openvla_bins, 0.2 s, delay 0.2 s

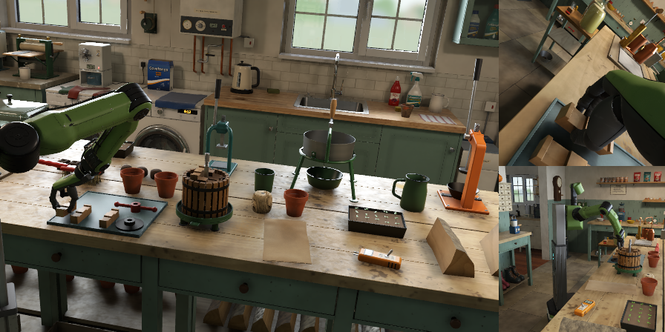R -620 142 1674, -14 91 38, -98 -17 5, 21, tips 15 30 124, 24 65 125, 6 65 125, -10 42 57. Base. Camera 766, 7 -94 -33

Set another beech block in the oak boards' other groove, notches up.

132 115 129 120 122 131 15 127 128 128 128 128 128 128 128 128 128 128 128 128 128 128
